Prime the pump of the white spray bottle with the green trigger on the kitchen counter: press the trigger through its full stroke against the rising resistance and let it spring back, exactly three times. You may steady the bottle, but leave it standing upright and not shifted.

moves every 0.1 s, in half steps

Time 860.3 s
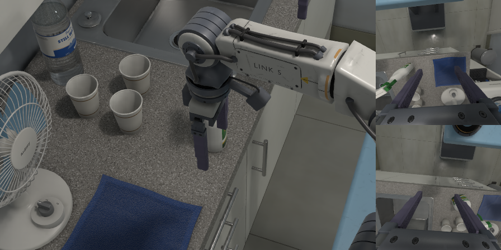C551 R548711499500600500461500408080e602646450 L497711411500600500462500408080e558646371

hold
L511506511502498506500
L524514530503496514500
L542526555505492526500
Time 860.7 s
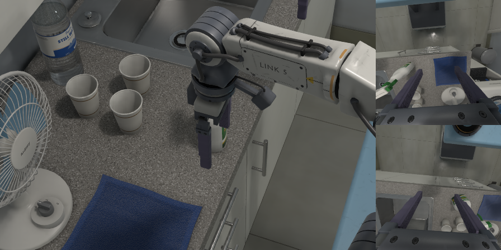C551 R548711499500600500461500408080e602646450 L498712413496600501463499407080e560646371

L557536577508488538500
L562544592510486543500
L561548601511484547500
L553548602512484549500
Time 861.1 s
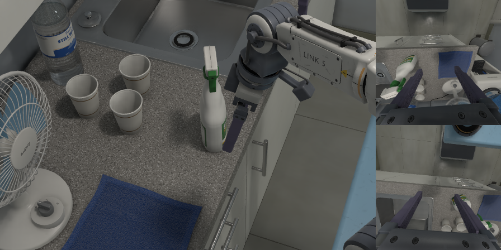C551 R548711499500600500461500408080e602646451 L507718427474596503471495405080e566646366

L547548602512484549500
L540546602512484549500
L532544603514484548500
L524544604514484548500
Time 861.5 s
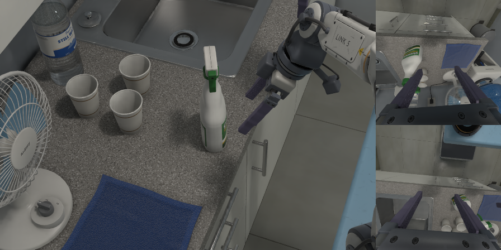C551 R548711499500600500461500408080e602646450 L513726442449586504480493402080e563646371

L516544605514484550500
L508544606514484550500
L501542606514484550500
L493540601514486548500
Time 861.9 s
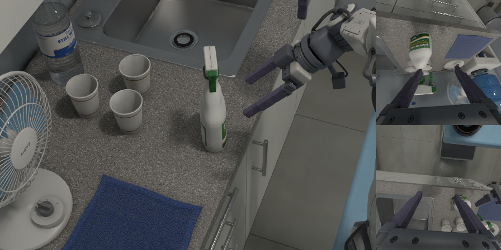C551 R548711499500600500461500408080e602646450 L514732458428569504491495401080e563649390

L487536592512486544500
L484532577510488539500
L484524561507490531500
L488518543506494521500
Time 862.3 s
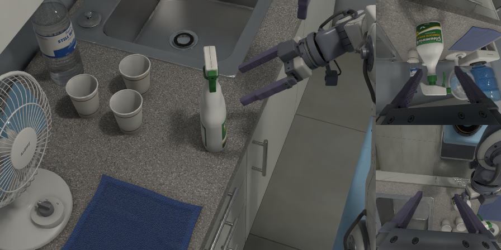C551 R548711499500600500461500408080e602646450 L512737470415553501498499400080e565657409

hold
hold
hold
hold
L496500500
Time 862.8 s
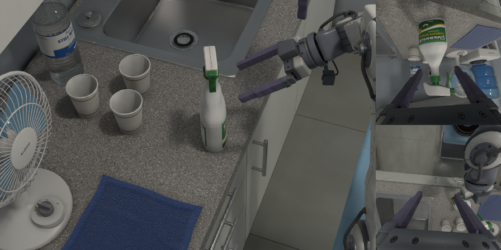C551 R548711499500600500461500408080e602646450 L511738472414550501499500400080e565660414

L480498499
L463496497498502501500
L442494498
L429496499
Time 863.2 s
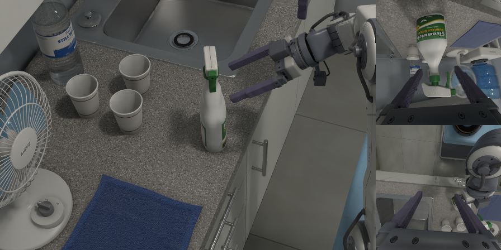C551 R548711499500600500461500408080e602646450 L505738472413550502498500400080e563660413

L425496500
L430498501
L442498500
L455498500
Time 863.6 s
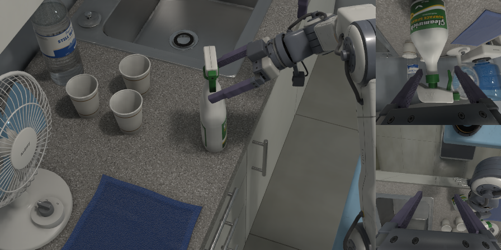C551 R548711499500600500461500408080e602646450 L495737472413550502498499400080e558660413

hold
hold
L496500500
hold
hold
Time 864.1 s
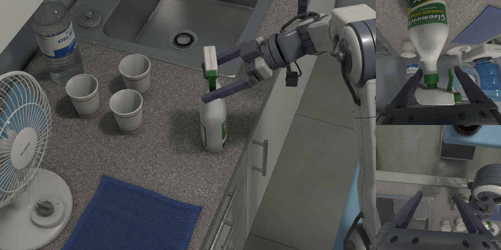C551 R548711499500600500461500408080e602646450 L492737472413550502498499400080e557660413

L500500500501500502460
hold
hold
L500500500
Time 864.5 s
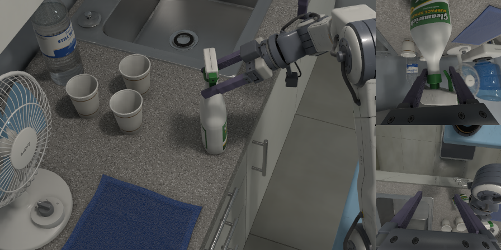C551 R548711499500600500461500408080e602646450 L492737472413549502498500400053e557660414

hold
hold
L500500500500500500523
hold
hold
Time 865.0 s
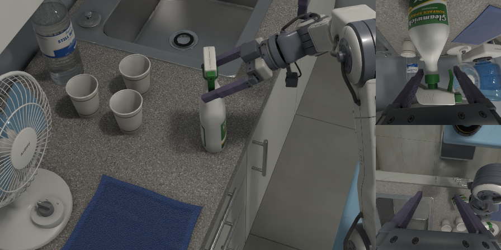C551 R548711499500600500461500408080e602646450 L492737472413549502498500400075e557660414

hold
L500500500500500500464
hold
hold
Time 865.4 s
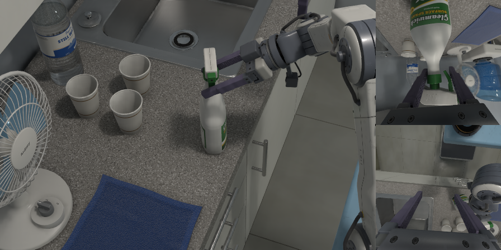C551 R548711499500600500461500408080e602646450 L492737472413549502498500400053e557660414

hold
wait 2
L500498500499500498523
hold
hold
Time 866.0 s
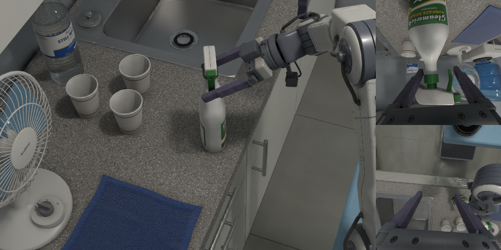C551 R548711499500600500461500408080e602646450 L492737472413550502498500400075e557660413

hold
hold
L499500498500500500464
hold
hold
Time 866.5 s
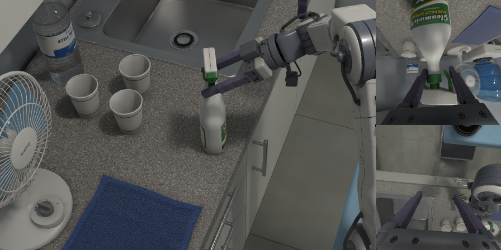C551 R548711499500600500461500408080e602646450 L492737472413550502498500400053e557660413

L500500500
hold
hold
L500500500500500500527
hold
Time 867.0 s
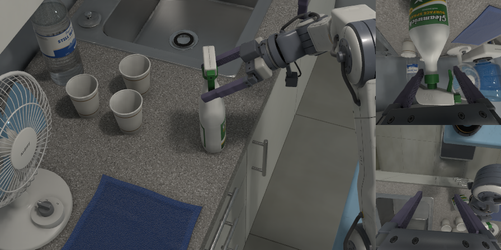C551 R548711499500600500461500408080e602646450 L492737472413550502498500400074e557660413

hold
hold
L508500499
L523500500
L549500499
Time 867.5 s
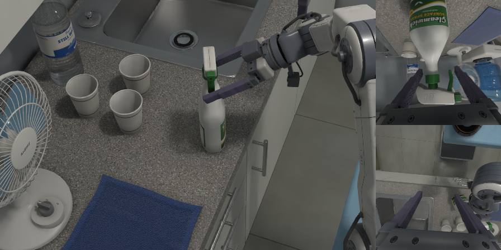C551 R548711499500600500461500408080e602646450 L493737472413550502498500400079e557660413

L572500499
L590500496
L599500497
L597500496
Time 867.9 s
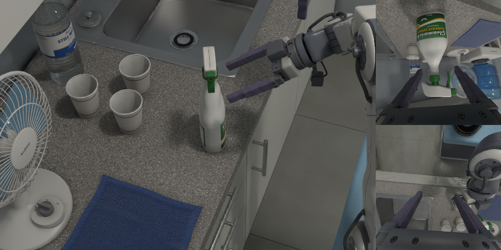C551 R548711499500600500461500408080e602646450 L507737472413550502497500400079e563659413

L586500496
L563500498
L538500499
hold
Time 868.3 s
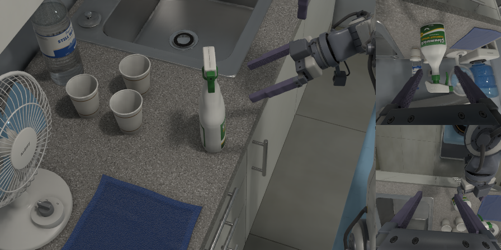C551 R548711499500600500461500408080e602646450 L517737471413550502497500400079e567659413

hold
hold
hold
hold
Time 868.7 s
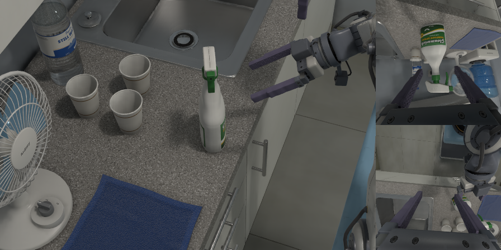C551 R548711499500600500461500408080e602646450 L517737471413550502498500400079e568659413

hold
hold
hold
hold
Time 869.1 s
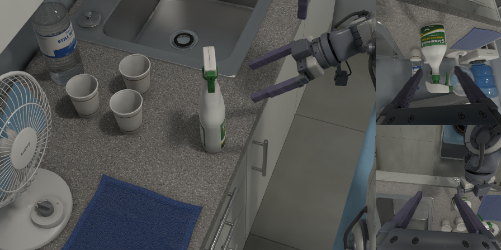C551 R548711499500600500461500408080e602646450 L517737471413550502498500400079e568659413

done
